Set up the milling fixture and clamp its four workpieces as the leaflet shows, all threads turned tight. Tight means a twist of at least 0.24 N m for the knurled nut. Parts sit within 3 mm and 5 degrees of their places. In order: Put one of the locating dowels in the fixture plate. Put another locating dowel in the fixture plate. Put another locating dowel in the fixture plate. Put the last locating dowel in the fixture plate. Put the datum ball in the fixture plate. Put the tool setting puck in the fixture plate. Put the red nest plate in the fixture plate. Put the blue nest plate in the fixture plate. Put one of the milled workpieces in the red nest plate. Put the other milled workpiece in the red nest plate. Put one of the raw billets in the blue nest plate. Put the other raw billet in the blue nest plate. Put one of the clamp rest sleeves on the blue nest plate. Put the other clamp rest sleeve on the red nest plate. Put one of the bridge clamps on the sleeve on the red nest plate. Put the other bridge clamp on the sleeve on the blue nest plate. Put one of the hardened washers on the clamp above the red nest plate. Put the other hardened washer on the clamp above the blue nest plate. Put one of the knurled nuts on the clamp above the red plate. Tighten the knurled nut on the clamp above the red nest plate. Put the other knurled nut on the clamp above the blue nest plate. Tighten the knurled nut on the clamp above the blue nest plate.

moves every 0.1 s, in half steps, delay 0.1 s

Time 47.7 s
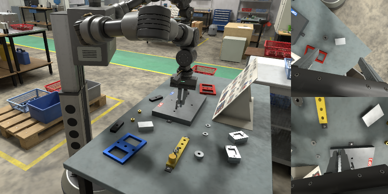C526 R546609470500600500405500531009e513518427 L568576619500600500500500600110e517492651

R511500612e558476592
R511504610e554480596
R512516602e548500588
R508540582
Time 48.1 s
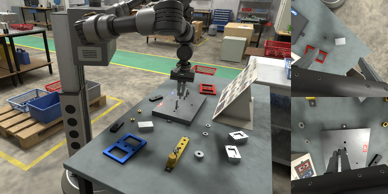C526 R548610493500600500405500531009e524516446 L568576619500600500500500600110e517492651

R506560556
R504570528
R502564508
R500550502
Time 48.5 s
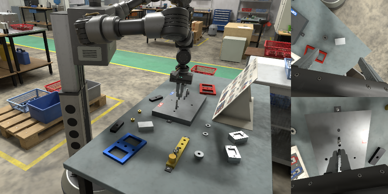C526 R549621503500600500405500531009e529525453 L568576619500600500500500600110e517492651

R498530498
R498514500
hold
hold
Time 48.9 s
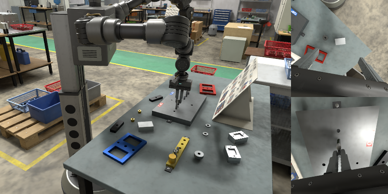C526 R549627503500600500405500531009e529528454 L568576619500600500500500600110e517492651

hold
R500504500
R500510500
R500514500
R502516500
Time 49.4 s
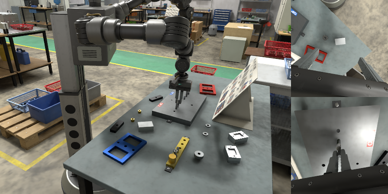C526 R549628503500600500405500531009e529529454 L568576619500600500500500600110e517492651

R500516500
R498516498
R500514500
R500512500
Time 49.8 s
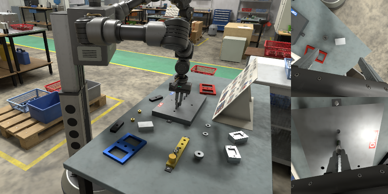C526 R549632503500600500405500531009e529532454 L568576619500600500500500600110e517492651

hold
hold
hold
hold
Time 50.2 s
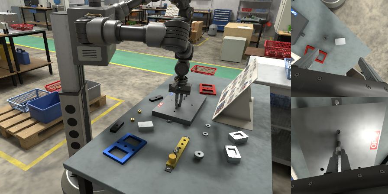C526 R549632503500600500405500531009e530532454 L568576619500600500500500600110e517492651

R500504500500500500511
hold
hold
hold
R500498500
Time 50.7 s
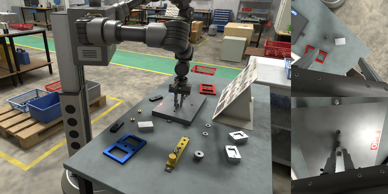C526 R549633503500600500405500531020e530533454 L568576619500600500500500600110e517492651

hold
hold
hold
R500488500
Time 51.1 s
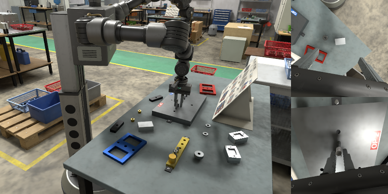C526 R549633503500600500405500531020e530532454 L568576619500600500500500600110e517492651

R500474500
R500454500
R498440498500500500506
R498424488
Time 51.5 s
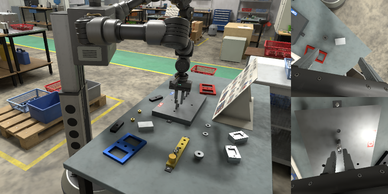C526 R549625503500600500405500531020e529527453 L568576619500600500500500600110e517492651

R496420470
R492436440
R486458416
R484482398
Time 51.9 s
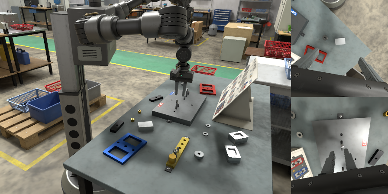C526 R548612492501600500405500531026e523519442 L568576620500600500500500600110e517492651

R485496392e448494420
R485500388e444496424
R483500390
R483498390
